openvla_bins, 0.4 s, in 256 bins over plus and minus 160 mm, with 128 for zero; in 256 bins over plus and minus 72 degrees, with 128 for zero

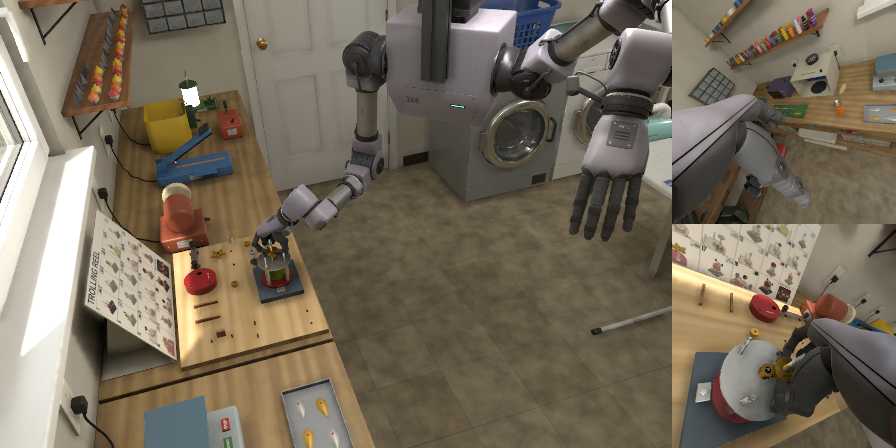R -189 86 1629, 5 80 59, -94 -15 29, 16, tips 15 24 108, 23 66 110, 5 45 63, -12 43 56, -28 40 51. L 381 -25 825, 7 81 59, 48 -54 69, 96, tips 15 12 123, 26 -105 124, 5 -106 125, -16 -106 122, -40 -102 103. Base. Camera 1127, -7 -81 -59

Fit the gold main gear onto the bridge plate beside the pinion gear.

128 128 128 128 128 128 36 129 127 128 129 132 130 128 128 128 128 128 128 128 128 128 128 128 128 128 128 128 255 128 128 128 128 128 128 128 128 128 128 128 128 128 128 128 128 128 128
